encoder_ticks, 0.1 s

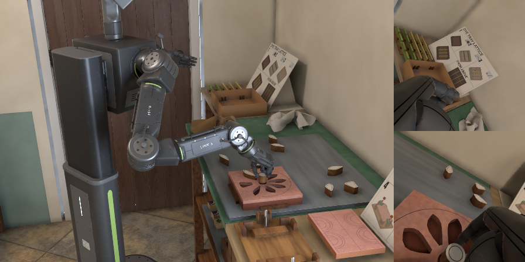R joints -49 20 53 125 41 -60 28, 224 -523 77, 13 12 -98, 67 -74 0, 12, tips 13 22 104, 13 56 105, 6 37 53, -8 36 47, -19 35 43. L joints 25 39 -19 125 -137 55 -69, 539 110 323, 34 -93 -15, -87 -37 33, 81, tips 13 10 103, 18 -89 104, 3 -89 105, -11 -90 102, -24 -88 86. Torso joints 787. Base. Camera -930 -1348 811, 66 65 -38, 69 -72 -3
1487,2280,2651,3471,2519,1369,2371,12,13,22,104,13,56,105,6,37,53,-8,36,47,-19,35,43,2329,2486,1829,3474,485,2673,1267,81,13,10,103,18,-89,104,3,-89,105,-11,-90,102,-24,-88,86,787,0,0,2048

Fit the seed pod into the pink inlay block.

1493,2276,2643,3467,2507,1372,2375,0,13,32,101,15,46,102,6,37,54,-9,35,47,-18,35,43,2329,2486,1829,3474,485,2673,1267,81,13,10,103,18,-89,104,3,-89,105,-11,-90,102,-24,-88,86,787,0,0,2048
